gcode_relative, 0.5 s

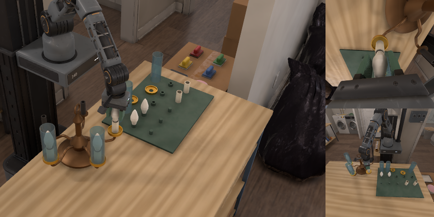R 509 -208 178, 0 0 -100, -96 -27 0, 41. Base. Camera 1191 -1239 1259, -33 69 -64, 87 49 9

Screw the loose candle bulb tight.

G91 G1 X0.0 Y0.0 Z0.0 A0.0 B0.0 C0.2 S26.9
